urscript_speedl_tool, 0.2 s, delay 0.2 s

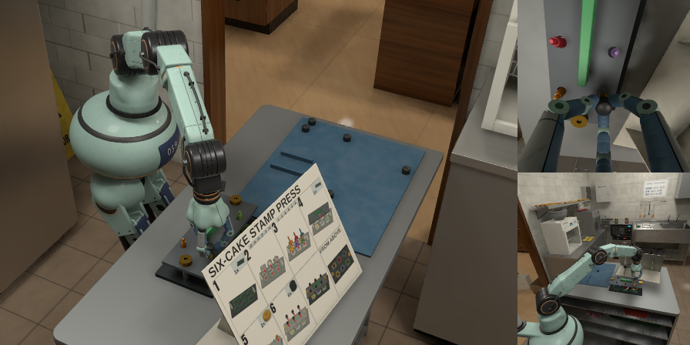R -94 1119 1172, 1 100 -1, 69 -1 -72, 17, tips 0 -16 145, 14 8 145, -14 8 145. Base. Camera 1211, 1 61 79, 100 -2 0

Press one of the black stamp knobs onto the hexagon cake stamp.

speedl(in_tool([0.000, -0.001, 0.020, 0.00, 0.00, 0.00]), a=5)
rq_move(252)
set_thumb([0.000, 0.000, 0.000])
set_index([0.000, 0.000, 0.000])
set_middle([0.000, 0.000, 0.000])
set_base([0.000, 0.000, 0.00])
